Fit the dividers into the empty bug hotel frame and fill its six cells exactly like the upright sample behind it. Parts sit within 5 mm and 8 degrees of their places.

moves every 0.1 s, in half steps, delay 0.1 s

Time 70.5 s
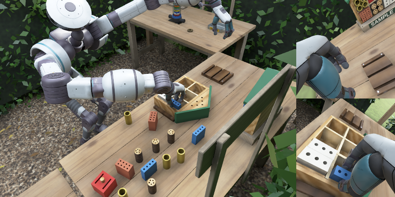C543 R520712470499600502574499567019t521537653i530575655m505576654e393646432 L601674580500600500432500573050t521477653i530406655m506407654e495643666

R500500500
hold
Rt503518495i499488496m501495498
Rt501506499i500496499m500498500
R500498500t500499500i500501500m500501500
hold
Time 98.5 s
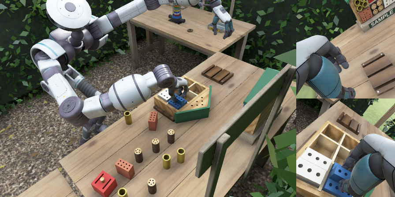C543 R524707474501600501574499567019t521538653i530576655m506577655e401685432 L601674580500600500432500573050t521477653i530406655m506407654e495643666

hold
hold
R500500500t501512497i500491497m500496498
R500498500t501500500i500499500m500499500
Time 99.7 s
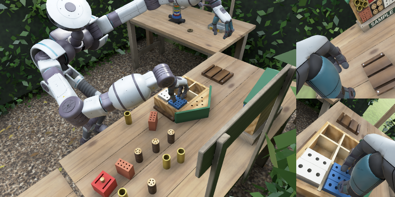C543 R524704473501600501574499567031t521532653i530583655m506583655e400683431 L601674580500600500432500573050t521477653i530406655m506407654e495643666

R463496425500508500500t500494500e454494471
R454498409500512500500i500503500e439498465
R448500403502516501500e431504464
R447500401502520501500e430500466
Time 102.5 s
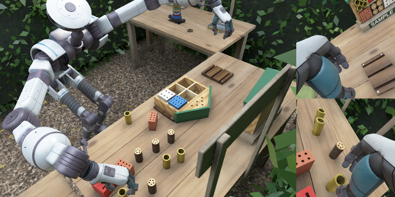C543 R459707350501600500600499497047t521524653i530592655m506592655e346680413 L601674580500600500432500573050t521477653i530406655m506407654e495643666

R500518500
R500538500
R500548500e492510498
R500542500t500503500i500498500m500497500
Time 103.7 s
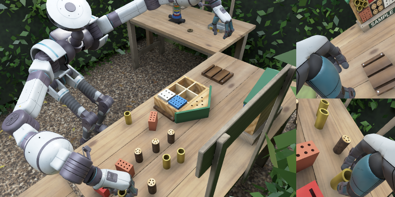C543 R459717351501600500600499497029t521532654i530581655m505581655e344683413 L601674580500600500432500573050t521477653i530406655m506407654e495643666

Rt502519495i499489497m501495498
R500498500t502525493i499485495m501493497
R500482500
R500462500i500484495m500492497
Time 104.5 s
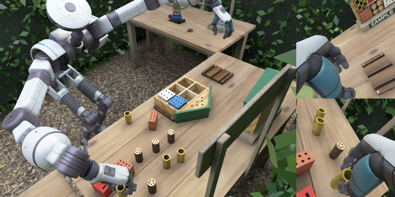C543 R459704351501600500600499497026t521534653i531580654m505580654e346679413 L601674580500600500432500573050t521477653i530406655m506407654e495643666

R534442555
R546466579
R554486593
R557496597
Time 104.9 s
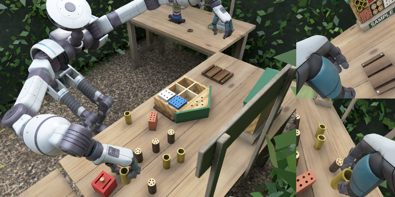C543 R467691364501600500600499497026t521534653i531580654m505580654e349675413 L601674580500600500432500573050t521477653i530406655m506407654e495643666

R558500598e512502502
R557500600e517498502
R556498599e526498503
R557500600e529502505
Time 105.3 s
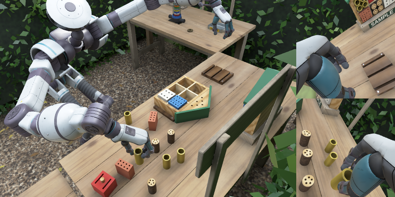C543 R479690385500600499600500497026t521534653i531580654m505580654e353675414 L601674580500600500432500573050t521477653i530406655m506407654e495643666

R557500600e536502506
R556500599e537498507
R557500600e541496509
R557500597e544498511
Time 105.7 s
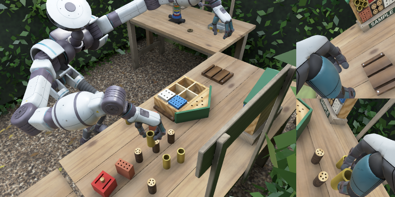C543 R491691406500600500600500497026t521534653i531580654m505580654e361674415 L601674580500600500432500573050t521477653i530406655m506407654e495643666

R557498600e554498514
R557498600e553496515
R557500600e557492517
R557500597e557492520
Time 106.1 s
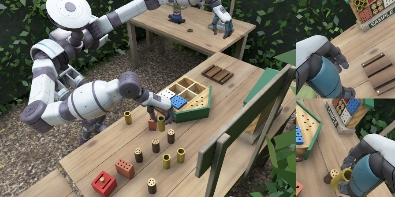C543 R502691425500600500600500497026t521534653i531580654m505580654e369674417 L601674580500600500432500573050t521477653i530406655m506407654e495643666

R556500599e564494524
R556500599e565494526
R557500600e568494530
R557498600e570490534
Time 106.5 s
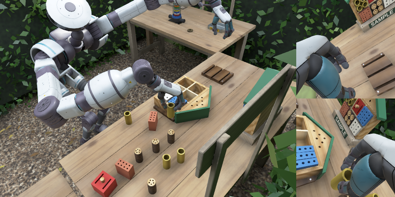C543 R514691445500600500600500497026t521534653i531580654m505580654e383672422 L601674580500600500432500573050t521477653i530406655m506407654e495643666

R557500600e567490536
R556500599e571490541
R556498599e567490544
R556500599e572492548
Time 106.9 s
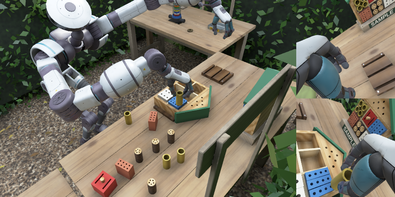C543 R527690467500600500600500497026t521534653i531580654m505580654e398670430 L601674580500600500432500573050t521477653i530406655m506407654e495643666

R557500600e570490552
R556502599e570492556
R553502595e564490558
R549506586e560494558
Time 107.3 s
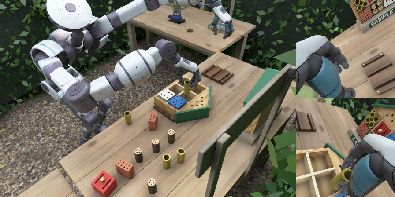C543 R541691490499600500600501498026t521534653i531580654m505580654e417667444 L601674580500600500432500573050t521477653i530406655m506407654e495643666

R537508566e544498545
R524510543e529500530
R512506520
hold
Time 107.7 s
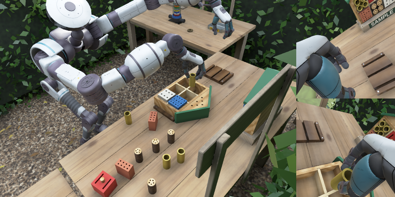C543 R548692502499600499600501497026t521534653i531580654m505580654e423667451 L601674580500600500432500573050t521477653i530406655m506407654e495643666

hold
hold
R503510499
R505522498503500499500
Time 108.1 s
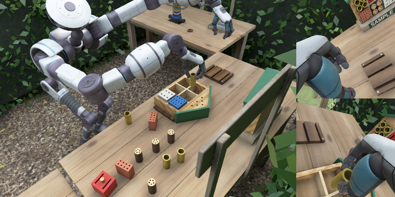C543 R548692503500600500600500497026t521534653i531580654m505580654e424667451 L600674580500600500432500573050t521477653i530406655m506407654e495643666

R503528499
R501526498
R500528500t503523493
R500530500
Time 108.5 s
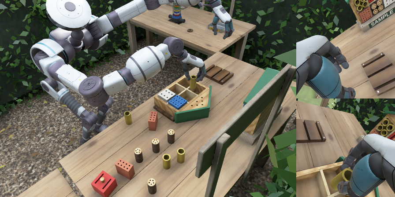C543 R549697503500600501600500497026t521534653i531580654m505580654e423671451 L601674580500600500432500573050t521477653i530406655m506407654e495643666

R497534501
R496540500
R496544498e495520493
R496542498e493516492
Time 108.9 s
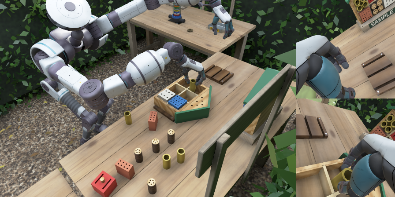C543 R548705503500600501600500497026t522534653i531580654m505580654e423675450 L601674580500600500432500573050t521477653i530406655m506407654e495643666

R497532501
R499520502
hold
hold
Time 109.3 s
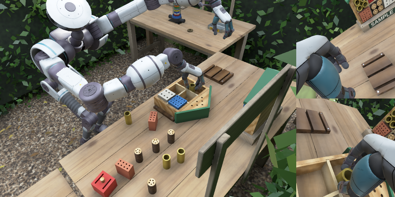C543 R548712503500600501600500497026t522534653i531580654m505580654e422678449 L601674580500600500432500573050t521477653i530406655m506407654e495643666

hold
Rt501512498i499492498m500496499
R500498500t501500500i500499500m500499500
Rt500499500i500501500m500501500
hold
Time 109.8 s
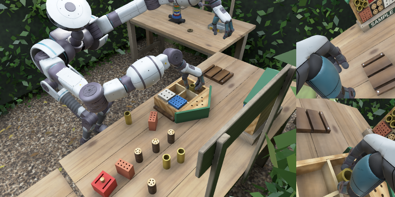C543 R548712503500600501600500497027t522533653i531580655m505580655e422678449 L601674580500600500432500573050t521477653i530406655m506407654e495643666

Rt500500499i500501500m500501500
R500496500i500501500m500501500
R500484500t500496500i500505500m500506500
R499472497t500498500i500504499m500504499
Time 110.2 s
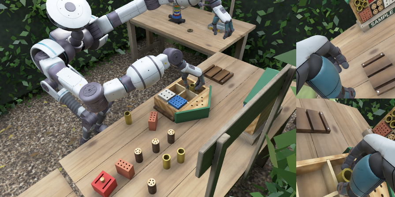C543 R548712503500600501600500497031t522531653i531582655m505582655e422678449 L601674580500600500432500573050t521477653i530406655m506407654e495643666

R497462485t500496501i500505500m500505500
R493462467t500495500i499506500m500506500
R484474437e472486471
R477490412m501503500e460494460
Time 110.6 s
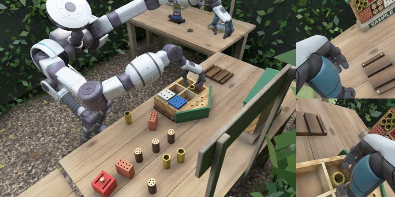C543 R547705500500600501600500497041t522527653i531589655m505589654e421675448 L601674580500600500432500573050t521477653i530406655m506407654e495643666

R475500395t500499500e453504456
R476502394500500500500e456506460
R475502395e452510463
R475502395e453508465
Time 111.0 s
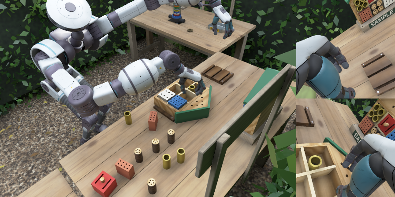C543 R542703479500600501600500497047t522524653i530591655m506591654e411675439 L601674580500600500432500573050t521477653i530406655m506407654e495644666

R474500393e458502468
R474502393e459504471
R476500394e462504474
R476502394e462506477
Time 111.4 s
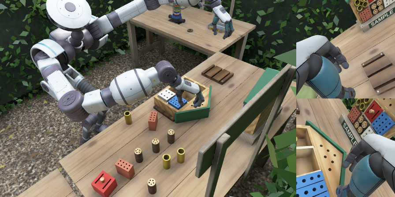C543 R536704457500600501600500498047t522524653i530591655m506591654e402676432 L601674580500600500432500573050t521477653i530406655m506407654e495643666

R473504394e466506479
R473502394497500501500e471502482
R475500395e474502486
R475502395e477498488
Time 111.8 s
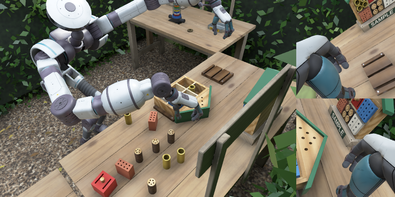C543 R531704434500600500600500498047t522524653i530591655m506591654e394677428 L601674580500600500432500573050t521477653i530406655m506407654e495643666

R475504395
R475504395
R477510401
R479512409
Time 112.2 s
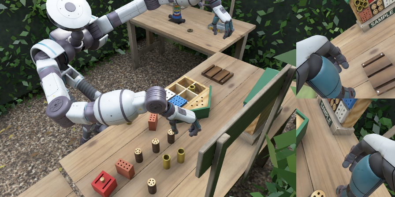C543 R525704411500600500600500498047t522524653i530591655m506591654e391678426 L601674580500600500432500573050t521477653i530406655m506407654e495643666

R483510431
R488508455
R495504479
hold
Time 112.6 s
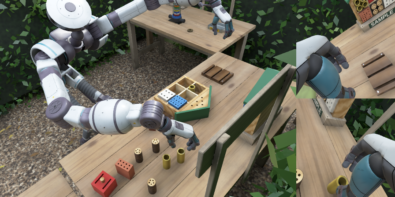C543 R521706396501600500600499498047t522524653i530591655m506591654e390679425 L601674580500600500432500573050t521477653i530406655m506407654e495643666

R502500501
Re498492499
hold
hold
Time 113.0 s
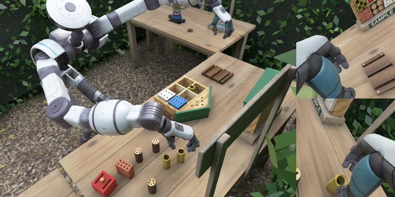C543 R522707395501600500600499498047t522524653i530591655m506591654e390678425 L601674580500600500432500573050t521477653i530406655m506407654e495643666

R498518499
R500536500
R500548500
R501544498t500501500i500499500m500499500
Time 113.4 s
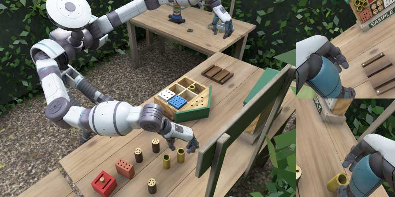C543 R521710395500600500600500498047t522524653i530591655m506591654e390680425 L601674580500600500432500573050t521477653i530406655m506407654e495643666

R500528500t500504500i500495500m500495500
R499512502
Rt500504500i500495500m500495500
Rt500503500i500495500m500495500
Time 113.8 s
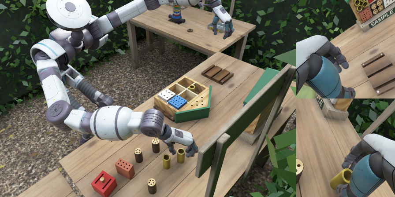C543 R522717395501600500600499498040t522527653i530588655m506588654e389683425 L601674580500600500432500573050t521477653i530406655m506407654e495643666

Rt500503500i500495500m500495500
R501502498t500503500i500495500m500495500
Rt500503500i500495500m500495500
Rt499499500i500499500m500495500
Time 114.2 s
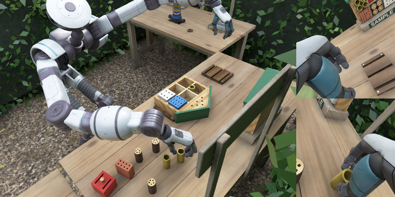C543 R522717395501600500600499498031t522530653i530582655m506582654e389683425 L601674580500600500432500573050t521477653i530406655m506407654e495643666

Rt500504499i500497499m500499499
R500498500t501514497i500492497m500498498
R500486500t501518496i500491497m500497498
R500466500t501516497
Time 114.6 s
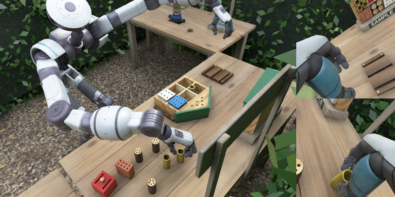C543 R522717395501600500600499498028t522531653i530579654m506580654e389683425 L601674580500600500432500573050t521477653i530406655m506407654e495643666

R500438500i499490498m500495499
R501418503e511454504
R501410510m500494498
R506418522
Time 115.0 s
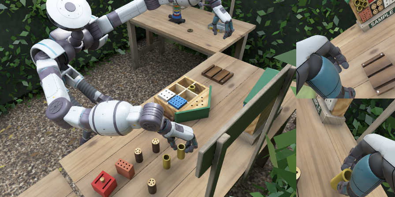C543 R522703395501600500600499498027t522533653i530580655m506580654e391675426 L601674580500600500432500573050t521477653i530406655m506407654e495644666

R517438548500496500500
R526458573499494502500
R530480591499494502500e515488510
R532492600500492500500e515496510
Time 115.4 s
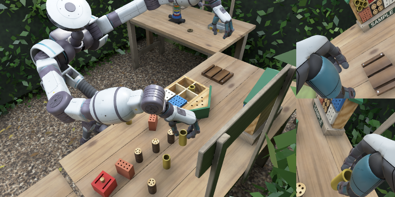C543 R525691405500600500600500500027t522533653i530580655m505580654e394671428 L600674580500600500432500573050t521477653i530406655m506407654e495643666

R531498601502492501500t501516496i500489497e520498513
R533500602502492501500t501518495i500488496m501494498
R533500602500492500500t501519495i500487496
R533502602501490498500
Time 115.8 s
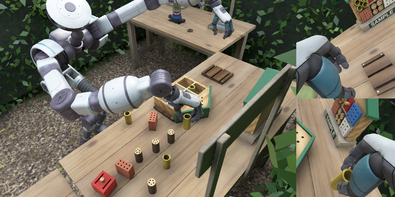C543 R532690429500600500600500506027t522533653i530579655m506580654e400671431 L601674580500600500432500573050t521477653i530406655m506407654e495643666

R531500601501490498500e534498521
R533500602502492501500t501520494m500493497e536494526
R533498602502492501500e537494529
R533500602500492500500e540496531
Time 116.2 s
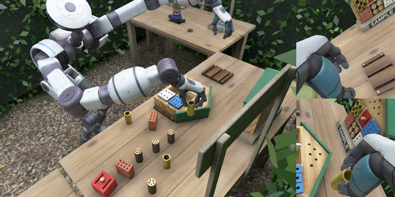C543 R539690448500600500599500512026t522533653i530579655m506580654e406670435 L601674580500600500432500573050t521477653i530406655m506407654e495643666

R533498602500490500500i499487496e541494534
R531500601500490500500
R531500601501492498500
R531500601501492498500
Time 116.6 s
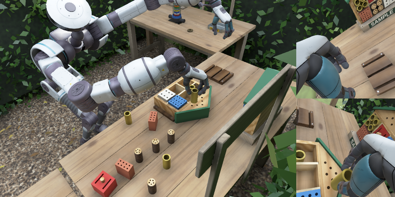C543 R546690470500600499598501518026t522533653i530579655m505580654e415669442 L601674580500600500432500573050t521477653i530406655m506407654e495644666

R530504596500494500500e543494542
R528508586500494500500e535496540
R521508566e525500530
R513504543e517498519
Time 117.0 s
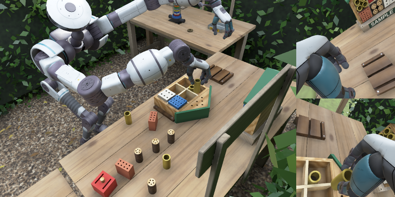C543 R553692492500600499597500524026t522533653i530579655m505580654e425669452 L601674580500600500432500573050t521477653i530406655m506407654e495643666

R506506519
hold
R500498500
hold
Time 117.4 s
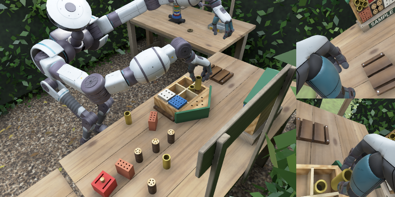C543 R555692496500600499597500524026t522533653i530579655m505580654e426669453 L601674580500600500432500573050t521477653i530406655m506407654e495644666

hold
hold
R502508501503500499500
R504516502504500500500
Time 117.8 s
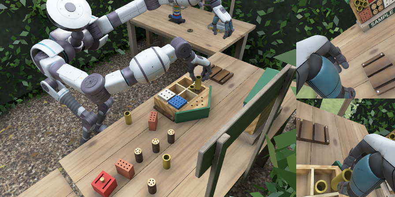C543 R554692496500600500597500524026t522533653i530579655m505580654e426669453 L601674580500600500432500573050t521477653i530406655m506407654e495644666

R504520502
R502520501502500501500t501521494i499486495
R499520502
R497522501
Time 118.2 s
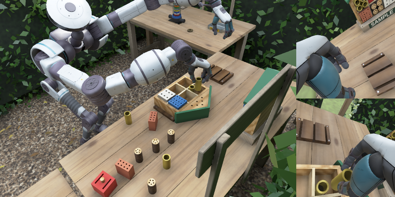C543 R555696496500600502597500524026t522533653i530579654m505580654e426672453 L601674580500600500432500573050t521477653i530406655m506407654e495644666

R500522500
R501526498
R499532497
R499538497
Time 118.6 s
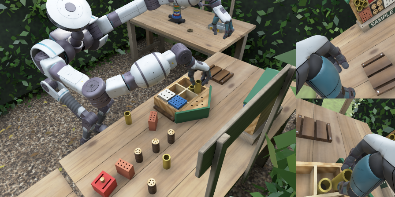C543 R555701497500600502597500524026t522533653i529579654m505580654e426675453 L601674580500600500432500573050t521477653i530406655m506407654e495644666

R499540497
R498540499e494516494
R498534499
R498520499
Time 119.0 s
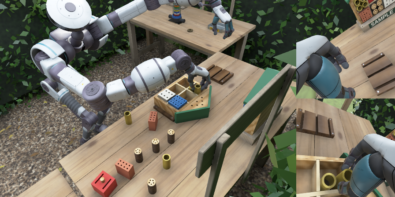C543 R555709496500600502597500524026t522533653i529579654m505580654e424679451 L601674580500600500432500573050t521477653i530406655m506407654e495643666

hold
hold
hold
Rt500511498i500493498m501496499
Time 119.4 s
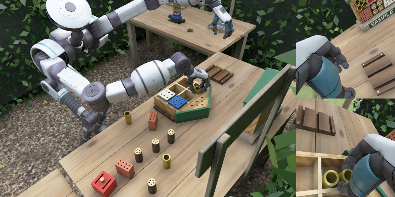C543 R554712496500600502597500524026t522533653i529579654m505580654e424680451 L601674580500600500432500573050t521477653i530406655m506407654e495643666

R500498500t500499500i500499500m500499500
Ri500501500m500501500
hold
Rt500501500i500501500m500501500
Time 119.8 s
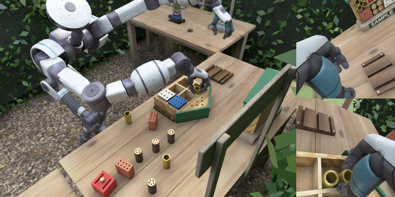C543 R554712496500600502597500524030t521531653i529580654m505581654e424680451 L601674580500600500432500573050t521477653i530406655m506407654e495643666

R500496500t500500499i500501500m500501500
R500482500t500496500i500505500m500506500
R499468497t500498500i500504500m500504500
R493462483t500496500i500506500m500506500
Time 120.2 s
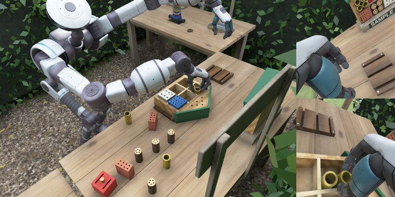C543 R554708496500600502597500524037t521528653i530585654m505586654e424679451 L601674580500600500432500573050t521477653i530406655m506407654e495643666

R483466461t500495500i500506500m500506500
R469478431500504500500t500496500i500505500e464488462
R458492409500506500500e448496449
R454500397500508500500e443504446
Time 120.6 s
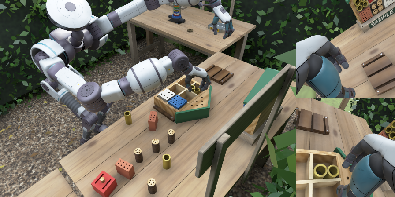C543 R550703486500600501598499522046t521524653i530591655m505591654e420676447 L601674580500600500432500573050t521477653i530406655m506407654e495643666

R453502395500508500500e444506449
R453502395499508502500e443502453
R453502395499508502500e442504457
R452500396500508500500e442504459
